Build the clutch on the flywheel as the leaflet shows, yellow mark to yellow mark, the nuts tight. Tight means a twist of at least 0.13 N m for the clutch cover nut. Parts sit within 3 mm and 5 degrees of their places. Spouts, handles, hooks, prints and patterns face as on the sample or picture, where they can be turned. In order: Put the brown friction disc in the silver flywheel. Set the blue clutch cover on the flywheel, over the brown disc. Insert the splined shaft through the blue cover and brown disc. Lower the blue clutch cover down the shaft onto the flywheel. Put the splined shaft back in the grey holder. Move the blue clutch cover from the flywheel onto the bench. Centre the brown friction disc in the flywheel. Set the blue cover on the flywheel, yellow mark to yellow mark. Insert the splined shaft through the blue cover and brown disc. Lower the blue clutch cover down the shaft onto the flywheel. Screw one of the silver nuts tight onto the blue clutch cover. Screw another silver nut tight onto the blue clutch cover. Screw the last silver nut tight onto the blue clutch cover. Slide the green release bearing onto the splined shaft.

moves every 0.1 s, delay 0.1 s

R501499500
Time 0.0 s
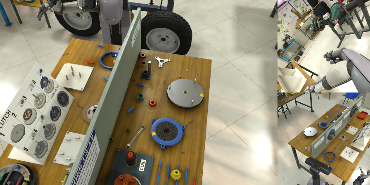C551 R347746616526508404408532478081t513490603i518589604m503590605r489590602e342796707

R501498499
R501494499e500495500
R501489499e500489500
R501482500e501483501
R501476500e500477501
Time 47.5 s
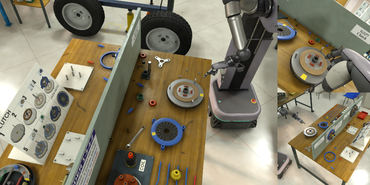C551 R598768489480594471405488528060t513490603i513589604m505537563r491534555e616684550

B567485479
B570484477
B571483477
B572483477
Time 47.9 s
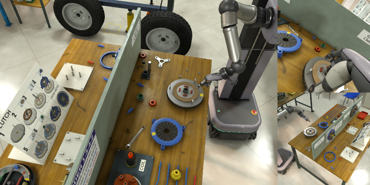C551 R585768468478594473407488534060t513490603i513589604m505537563r491534555e605684528

B572484477
B571484477
B569484478
B566485480
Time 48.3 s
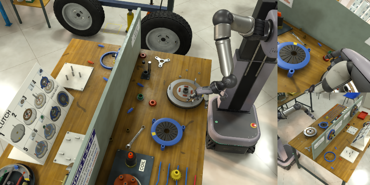C551 R568768446477594475409488540060t513490603i513589604m505537563r491534555e593684505

B562486481
B558487482
B552489483
B546490485
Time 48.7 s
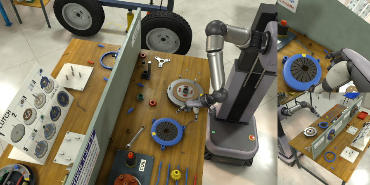C551 R554768429475594476411488545060t513490603i513589604m505537563r491534555e582684487

B539492487
B532493490
B525495492
B517496495
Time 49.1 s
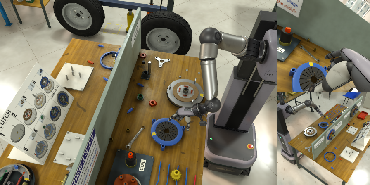C551 R544768419475594477413488548060t513490603i513589604m505537563r491534555e576684477

B509498497
hold
hold
hold
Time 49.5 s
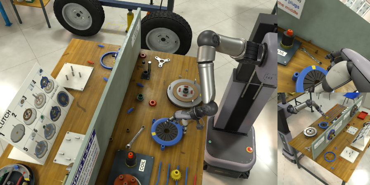C551 R542768417474594477413488549060t513490603i513589604m505537563r491534555e574684475

hold
hold
hold
hold
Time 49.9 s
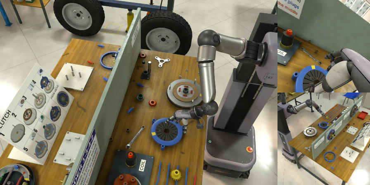C551 R542768417474594477413488549060t513490603i513589604m505537563r491534555e575684475

hold
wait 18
R496501510500506497500
R492503519501513493500
R488506528501518490500
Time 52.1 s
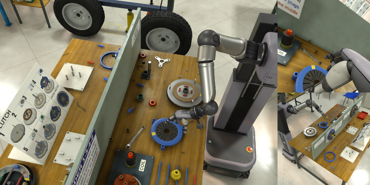C551 R541768419476595478416490553060t513490603i513589604m505537563r491534555e574685476

R487508530501520489500
R489512530502521489500
R490515529502521490500
R491518527503521491500
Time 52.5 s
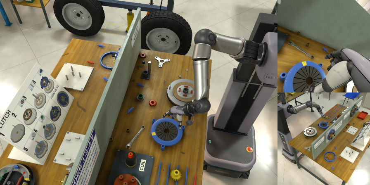C551 R538771428482597484427498568060t513490603i513589604m505537563r491534555e571688480

R492521526503521491500
R493523524504521491500
R494525521504522491500
R495528518504522492500
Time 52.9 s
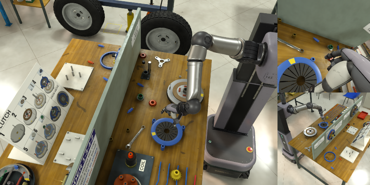C551 R535778436489599490445502583060t513490603i513589604m505537563r491534555e569693480

R496530516505522492500
R497531514505521492500
R497530511505520493500
R499522507504515495500
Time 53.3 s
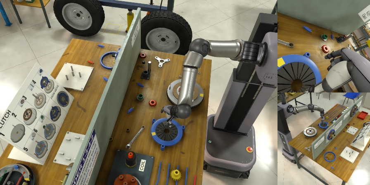C551 R534788441497600497466501594060t513490603i513589604m505537563r491534555e567701475

R500513504
hold
hold
hold
